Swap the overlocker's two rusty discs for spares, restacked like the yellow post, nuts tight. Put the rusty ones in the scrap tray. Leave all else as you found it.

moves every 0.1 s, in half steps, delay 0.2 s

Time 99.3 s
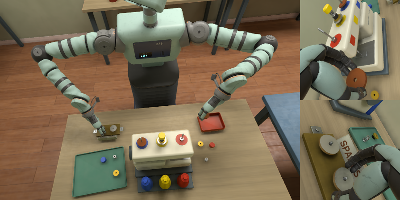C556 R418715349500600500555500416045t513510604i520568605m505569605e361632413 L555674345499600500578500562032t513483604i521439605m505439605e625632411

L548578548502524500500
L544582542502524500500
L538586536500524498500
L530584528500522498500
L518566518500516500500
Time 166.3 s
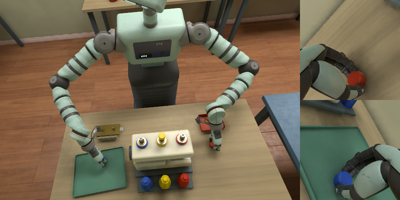C556 R426718308500600500555500417021t513521604i520555605m506555605e377657388 L568719323500600500477500597021t512478604i520445605m506445605e614660399

R502462502 L500464502500498500500t501489497i499507498
R502442502500492500500 L500442502500492500500
R500426502500482500500 L496424502500484500500
R504414502500474500500 L490410500500474500500e494462470
R506404502500466500500t501512497m499493498 L482400498500466500500t502487497i499508498m499505499
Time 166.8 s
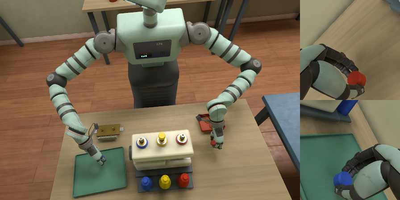C556 R426706308500600500561500420021t513521604i520555605m506555605e375651388 L568707323500600500471500596020t512478604i520445606m506445605e615655398

R510400502500464500500t501514497i499494499 L474398496500464500500t502486496m499506498
R514402502500464500500t501516496i499493499m499492498 L466400494500464500500t502485496
R518402504500462500500i499493498m500492497 L458402494502464500500
R524402504502462500500t501515496 L452406494502462498500i498509497
R530404504502462498500 L446408492500462498500
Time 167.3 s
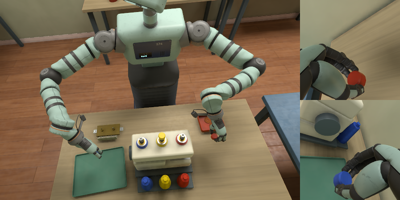C556 R429680308499600500584500445020t513522604i520555606m505555606e376641384 L560681322499600500441500581020t512478604i521445606m505445605e608642384

R536406504500464498500t500512497i499494498m500493497 L442412490500464500500e430388444
R544410506500464500500t500510498i499495499m499494498 L436418490500464500500e420368456
R552414508500462500500 L432418492500464500500e406368468
R562422508500464500500 L426424490500464500500e392380478
R570430508500464500500t500511497m500494498 L422430488500464502500e378386494
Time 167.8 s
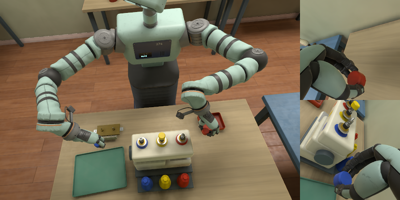C556 R439657308500600500597500475021t513521605i520555605m505554606e382634376 L545661319501600500419500558020t512478604i520445605m505445605e592618372

R578442508500464500500 L426444488500468502500e374408502
R586452508500464500500 L432458490498472500500e384440506
R592466510500464500500t500512497 L452482494498480500500e414474502
R596484512500464500500t500514496i500493498m500493497 L476504498498488500500e452496500
R596502510500464500500t500515496m500492497 L494506500e476504496
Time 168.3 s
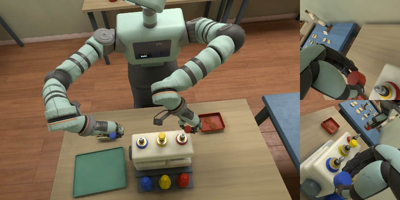C556 R459641310500600500599500510021t513521604i520555605m505555606e399625363 L524646315500600500405500531020t512478604i520445605m505445605e560590371

R586518508498466500500
R556528508498474500500 L502498504500500502500
R526528506500484498500
R508516506500492498500
hold
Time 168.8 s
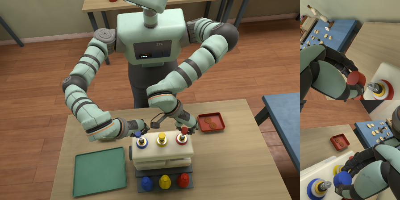C556 R480646312500600500592500540020t513522604i521554605m506555606e419626355 L523648315500600500404500527020t512478604i520445605m505445605e554589371

hold
hold
hold
hold
hold
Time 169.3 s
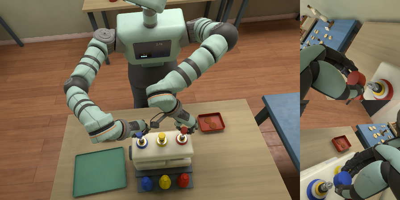C556 R480647312500600500591500541020t513522604i521554605m506555606e419627355 L523648315500600500404500527020t512478604i520445605m505445605e554589371

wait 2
R502506502 L502506504
R502516502498500496500 L502516504
R502522504498500494500 L502522502
R502520504498500496500 L500520502
R502516502 L500514502e490508494
R502510504500500498500 L502508502e490502498
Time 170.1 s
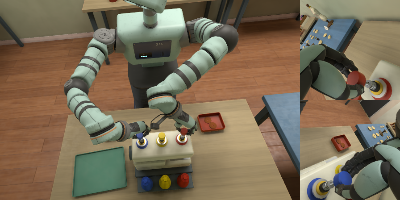C556 R481651312503600499591498541020t513522604i521554605m506555606e418630355 L523651315500600500404500527020t512478604i520445605m505445605e555590370

R500506504 L502506504t501486496e490502498
R500504504 L502506504e490502498
R502502502
hold
hold
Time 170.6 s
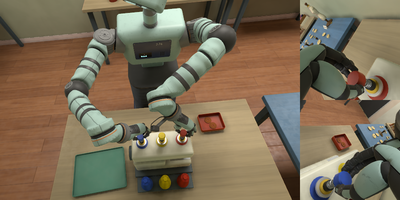C556 R481654312504600499591497541020t513522604i521554605m506555606e417633355 L523655315500600500404500527020t512478604i520445605m505445605e553590370

R500496504
hold
hold
R502498502500500502500 L500500504
R502500502500500504500 L500504504
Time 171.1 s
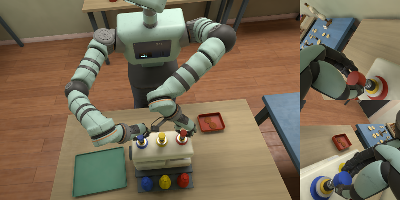C556 R481655312504600499591497541020t513522604i521554605m506555606e417633355 L523655315500600500404500527020t512478604i520445605m505445605e553590370

R500502502500500504500t502515496i498493498 L500506502
R500502502500500504500 L500504502500504500500
R500502502 L500500504500526500500
R500502502502504502500t500513496i499494498m500493497 L500500504500552500500
R500500502502526502500t500514496i499492498 L502500502500578500500
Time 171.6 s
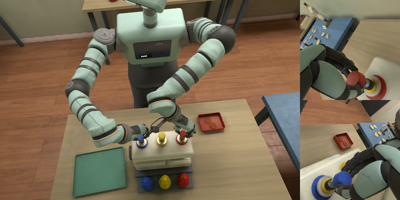C556 R481655312501600500591499541020t514522604i520555605m506554606e418632355 L523656315500600500404500528020t512478604i520445605m505445605e553590370

R500498502500552502500t499512497i499493498 L500500502500598500500
R498498502498578502500t499514496i499492498 L500500504500608500500
R498498502500600500500t500515496 L500500504502610502500
R498498502500608500500t500515496 L500500502502610502500
R498498504498610500500 L502500502500610502500
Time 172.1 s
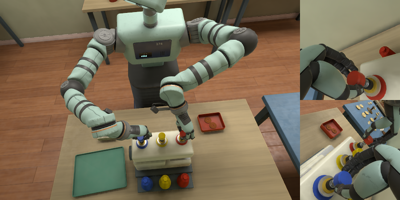C556 R481656312499600500600501505020t514522604i520555605m506554605e409634358 L522657315500600500450500587020t512477604i520445605m505445605e575596371

R500498504498610500500 L502500504500612502500
R500498504500610498500 L502500504500612500500
R500498504500610498500 L502500502498610500500
R500498504498610500500 L502500502500610502500
R502498504498610502500 L502500502500610502500
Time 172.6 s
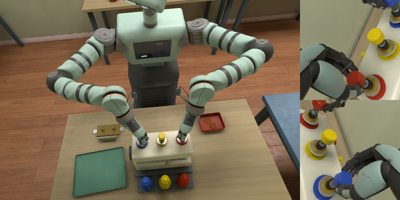C556 R481656312500600501555501417020t513522604i520554605m506555605e401624362 L522657315501600501551499586020t511477604i520445605m505445605e596612376

R502498504500610500500 L502500502500610502500
R502498504500610500500 L502500502502610502500
R502498504500610502500 L502500502500606500500
R502498504500606502500 L502498502500588500500
R502500506500600502500e620436520 L502498502500566500500e424514470
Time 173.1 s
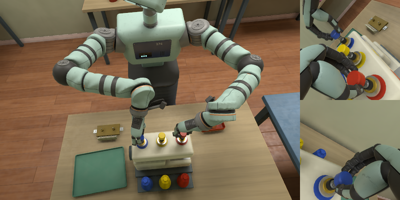C556 R480656312501600501447501415020t513522604i520554605m506555605e426603358 L523657315500600500600500490020t511477604i520445605m505445605e585626367

R502500506500586502500e624432536 L502498502500538500500
R502498504500570502500e616454538
R504496502498542500500e576482524
R504496502498516500500 L502500502498500498500
hold
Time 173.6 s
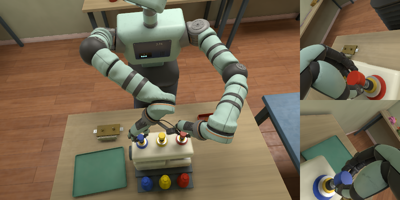C556 R480656312500600501403500476020t514522604i520554605m506555605e450589365 L523657315499600501587501451020t511477604i520445605m505445605e575627363

L502498502500500500500
hold
Rt501512497i498493498 Lt502489497i499508498m500505498
Rt501505499i499497499m500497499 Lt501495499i500504499m500502499
R502498504500498498500t500499500i500501500m500501500 Lt500501500i500499500m500499500
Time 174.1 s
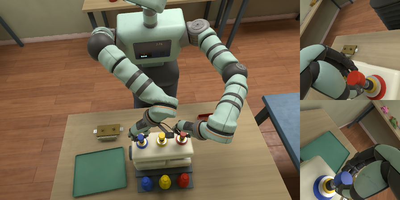C556 R480656312499600500402499483020t513522604i520555605m506555605e454588366 L523657315500600500587500450020t511477604i520445605m505445605e575627363

Rt500499500 L502498502500498500500t500501500m500499500
R502498502500498500500t500498500i500501500m500502500 Lt500502500i499498500m500498500
R500498502500494500500t500498500i500502500m500502500 L500498502500494500500t500502500i500498500m500498500
R500498502500488500500t500495500i500504500m500505500 L500498502500486500500t500505500i500495500m500496500
R500498502500466500500t500496500i500506500m500505500 L500498504500464500500t501504500i500495500m500496500
R498498502500438500500i500504500m499503500 L498498504500438500500i500497500
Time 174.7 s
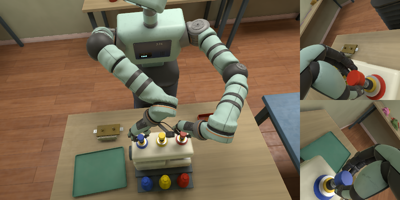C556 R481656312500600500402500480025t513520604i520558606m506558606e453588366 L523657314500600500588500453025t511479604i520442606m505442605e576627363

R498496504500414500500 L498496504498414500500
R498496504500398500500 L498496504498398500500m501499500
R498496502500392498500 L498496504500392500500
R496498502502392498500 L496496504500392502500
R496498500500392498500 L496498502498392502500t501501500
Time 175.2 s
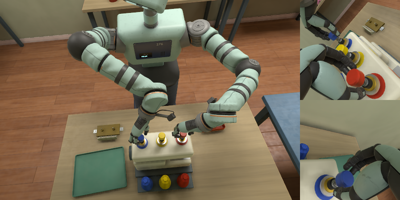C556 R481656312499600500434500425033t513517604i520563606m505563606e435586366 L523657315501600500599499516033t512483604i520437606m505438605e592628370

R496498500500392498500 L498498502500392500500
R496500500500392500500 L498496502500392500500
R496500500502390500500 L498496502500390502500
R496498500502390498500 L498496502500388500500
R498498500502392498500 L500496500500390498500
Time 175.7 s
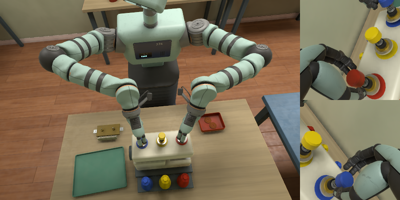C556 R481656312499600500542501409033t513516604i520563606m505563606e403603366 L523657315500600501527499596034t513484604i520438606m506438605e593612374

R498500500502392498500 L500496500498390498500
R500500500502390498500 L500496502500390498500
R502498500500390498500 L500496504500390498500
R502498502500392498500 L500496504500390498500
R502498504500402500500e592540464 L500496504502400498500e378466508
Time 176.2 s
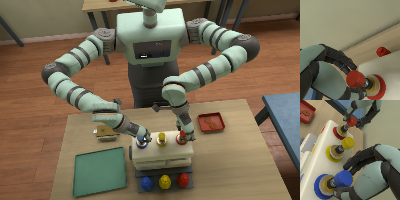C556 R480656312499600500600501490033t513516604i520563606m505562606e406619360 L523657315499600500430499572034t513484604i520438606m506438605e567596369

R504496504500414500500e596540470 L500496506502416498500e374462520
R502500504500446502500 L498492504498448500500e412478518
L498490502496480500500e466496508
R502496504498498502500 L502494502e492504500
hold
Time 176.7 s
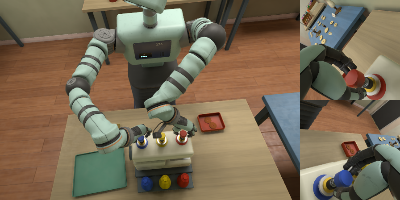C556 R480657312501600501581499558033t513516604i520563606m505562606e422626354 L522657315500600500400500508034t513484604i520438606m506438605e544588372

Rt500502500i500497499m500498499 Lt500499500i500503499m500501500
Rt500506500i500493499m500494499e512508496 Lt500496500i500506499m500505500
Ri500494500m500495500 L502498504502502500500i500505500
Rm500496500 Lt500496500i500504500m500505500
R502496504500502500500t499504500i500501500m500496500e510512498 Lt500497500i500504500m500505500
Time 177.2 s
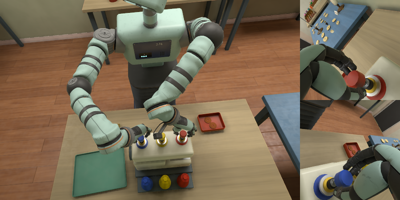C556 R480657312500600500581500559027t513519604i520559605m505559605e423627354 L522657315500600500400500506029t513482604i520441605m506440605e543588372

Rt499499500m500495500 L500496502498502500500t500497500i499500500m500505500
L500498502t500502500i500499500m500503500
R500498504500502500500t500503500i499498500m500500499 Lt500496500i500502500m500502499
R500498504500504500500t501509498i499495499m500499498 L500498502500504500500t501491498i500506499m499504498
R500498502500530502500m500499499 L500498502500530500500t500492498i499505499
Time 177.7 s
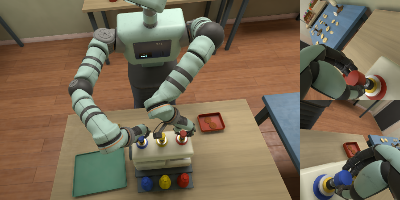C556 R481656312500600500581500558024t513520605i520558605m505555606e423629354 L523657315500600500400500508024t513480604i520442605m506444606e543588372

R500498502500564502500m500497499 L502498502500564500500t500492498m500505498
R500496504500588500500t501508498i500496499 L502496504500588500500t500492498i499504499m500505498
R500496504498602500500t501510498i499495499m500495499 L502496504502602502500t501490498i499505499m500506498
R502496504498608500500t501511497i499494499 L500498502502608502500t501488497i499506498
R502496504498610498500t502512497m500494498 L502498502500608502500m500507498
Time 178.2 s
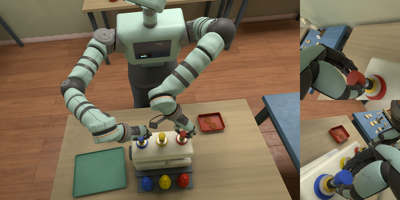C556 R480657312499600501600501509020t512523604i520557605m505556605e407630359 L523657315501600500418500557021t513478604i520444605m505444605e561586373

R502496504498610498500t502514496i499493499 L502498504500608502500i500507498
R502496504500608498500 L502498502500610500500t500489497
R502496504500608498500 L502498502500610502500
R502496504500610500500t503515496 L502498504500608502500
R502496504500610500500 L502498502500608500500
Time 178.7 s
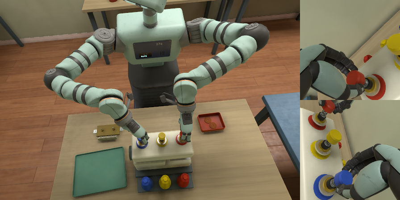C556 R480657312500600501558501418020t512523604i520556605m505555605e401618363 L522657315501600501509499600020t513477604i520445605m505444605e590599377

R504496502498610502500 L502498502500610500500
R504498502500610504500 L502498502502610502500
R502496502500610502500e612430496 L502498502502610502500
R502496502500610502500 L502498502502610502500
R502498502500610504500 L502498502500610500500
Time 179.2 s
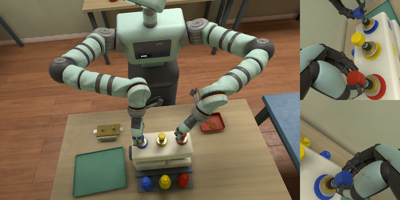C556 R480657312501600501468501405019t511523604i520556605m505555605e417605359 L523657315501600500585499552021t513477604i520445605m505444605e596613376

R502498502502600504500e626458520 L500496502500602500500e412542452
R500498504502588504500e630458534 L500496502500588500500e406542458
R502496502498558502500e594476530 L500498502500556500500
L500498502500522498500
R500496502t504514496i499493498
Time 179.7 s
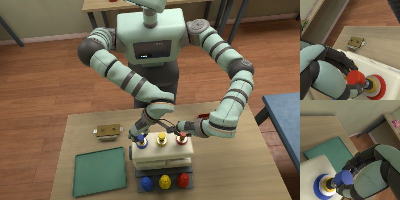C556 R480657312500600501404500473019t512523604i520556605m505554604e449589365 L523657314499600500591501459020t513477604i521444605m505444606e578626364

hold
Rt503510497i499495498m500496498 Lt500491497i499506498m500507497
Rt501504499i500498499m500498499 Lt500496499i499502499m500503499e494508500
Rt499500500i500501500m500501500 L502496502500498498500t500501500i500499500m500499500
Rt500499500 Lt500501500i500499500
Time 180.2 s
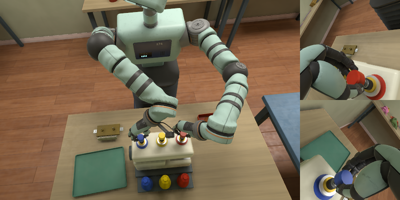C556 R481657312500600500402500482020t512523604i520556605m505555605e454588366 L523657315499600500587501450020t513477604i521444605m505444606e575626363

R500496502500498500500t500499500i500502500m500502500 L500496504500498500500t500502500i500499500m500499500e494512498
R500496502500494500500t500498500i500502500m500502500 L500498504500494500500t500503500i500498500m500498500
R500496502500486500500t500496500i500505500m500505500 L500498502500486500500t500504500i500497500m500497500
R500496502500464500500t501496500m500506500 L500496504500464500500t500503500m500496500
R498496502500438500500i500503500 L498498504500438500500i500498500
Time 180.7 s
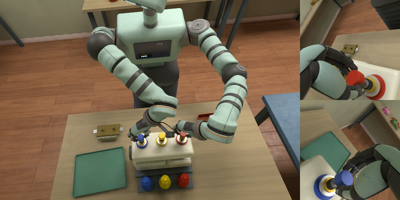C556 R481657312500600500402500480024t512521604i520558605m505557605e453588366 L523657314500600500588500452025t513479604i521441605m506441606e575629363

R498496504500416500500t501498500m500502500 L498496504498414500500
R498498504502400500500 L498496504500398500500t500501500
R498496502502392498500m500499500 L498498504500392500500m500500499
R496496500500390498500 L498498502500392500500i499500500
R496498500500392498500 L496496502498392502500t500501501m500501500
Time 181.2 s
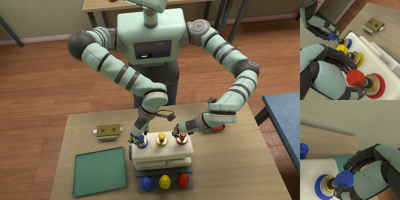C556 R481657312499600501442500418033t513517604i520562605m505563605e429587365 L523657315501600500597499526032t513482604i521438605m506437606e594629372

R496500502500392498500 L496496502498392502500
R496500502500392498500 L498496502500392500500
R496498500500392498500 L500496502500390500500
R496498500502390500500 L500496502500388500500
R498498500502390500500 L498496502500390500500
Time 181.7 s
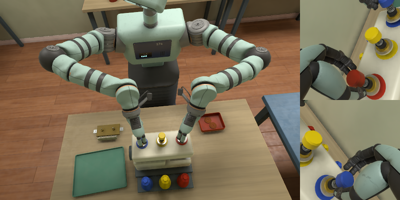C556 R481657313499600500541501409033t513517604i520562605m505562605e403603366 L523657315500600501527499596032t513483605i520438605m506438606e593615373

R500500498502392498500 L498496502500390500500
R500500500502392498500 L500496502500390498500e390432484
R502498502502390498500 L502496502500390498500
R502496504500390498500 L502494504500390498500
R504498504500400498500e590548460 L500498506502400498500e374460506
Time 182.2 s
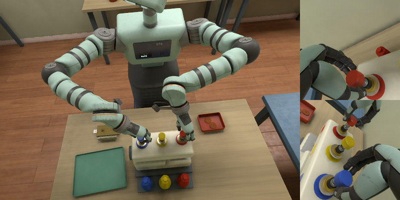C556 R480657312499600500598501479033t513517604i520562605m505562605e402616362 L522657315499600501438499579032t513483605i520438605m506438606e574600369

R504498502500416500500e596546468 L500496504502414498500e368458522
R500500502500448502500 L500492500498446500500e408476518
R500498504498480502500 L498488502
L500496506500498500500
R504496504500500502500
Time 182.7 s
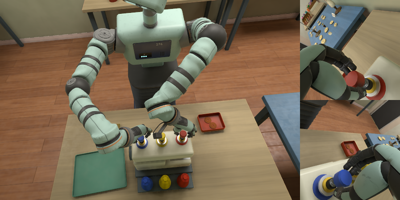C556 R480657312501600500581499559033t513517604i520562605m505562605e422626354 L522657314500600500400500506032t513483605i520438605m506438606e543588372

hold
hold
Rt500501500i500498500m500499500e508508498 Lt500498500i500501500m500502500
Rt500505500i500495500m500496500 Lt500494500i500505500m500506500
R500498504500502502500i500495500e508512498 L502496504500502500500
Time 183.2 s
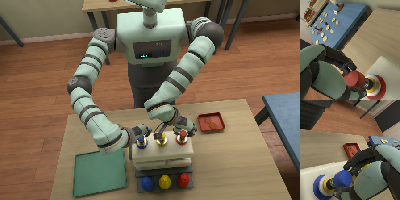C556 R481657312501600500581499559033t513517604i520562605m505562605e423627354 L522657315500600500400500506032t513483605i520438605m506438606e543588372

Ri500495500m500496500e508510500 Lt500495500i500504500m500506500
R500498502500502500500t500504500i500495500m500496500 Lt500500499i500505500m500506500
Rt500504500i500499500m500496500 L502498502500502500500m500501499
Rt500500499i500498500m500501500 Lt500498499i501500500m500502499
R500498502500508500500t500505499i499496499m500498499 L500496502500506500500t500491498i500501499m500504498
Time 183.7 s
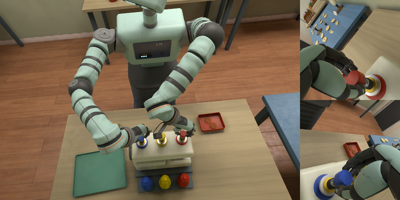C556 R480657312500600500581500558024t513521604i520558606m505558605e423628354 L522657315500600500400500507023t513479605i520443605m506444606e543588372

R500498502500538500500t501511497i499493498m500496498 L500496502500536500500t501486497i499504499m500506498
R500496504500570500500t501512497i499492498m500494498 L500498502500570500500
R500496504498592500500t501513496 L502496502500592500500i499505499m499506498
R502496504498604500500m500494498 L502496502500604502500t501487497i499506498m499507497
R502496504500608500500 L502498502500608502500t501486496i499507498m499508497
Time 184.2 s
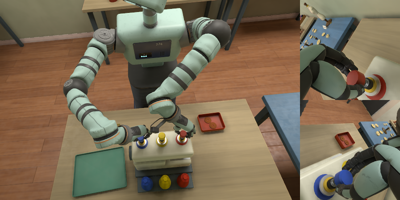C556 R480657312499600500597500524021t512523604i520556605m505557605e410630357 L522657315501600501410500544021t513478604i520444605m506445605e556586373

R502496502500610498500i498492498 L502498502500608502500t501485496
R502496504498610498500 L502498502500608502500
R502496504498608500500 L502498502500608500500
R502496502500608498500 L502498502500610500500
R502496502500610498500 L502498502500610500500
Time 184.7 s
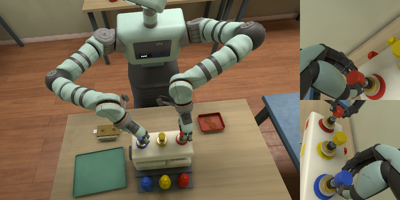C556 R480657312499600500577501437020t512522604i520556605m506556604e399623363 L522657315500600501481499598020t512477604i520444605m505445605e581593375

R502496504500610500500 L502498502500608502500
R502496504500610502500 L502498500500608502500
R502496504500610502500 L500498500500610500500
R502496504500610502500 L500498502502610500500
R500496502500610502500t503514497 L500498502502610502500
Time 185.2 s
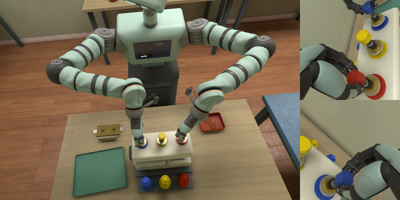C556 R480657312501600501484501401020t512522604i520555605m506556604e413607360 L523657315501600500575499566020t513477604i520444605m505445605e597610377

R500496504500608504500e624448514 L498498502502608502500
R502498506502598504500e630452526 L498496504500600500500t499487496i499509497e408540450
R502498504500584502500e624462534 L498496504500584500500e408540458
R500494504498550500500e582482524 L500498504500550498500
hold
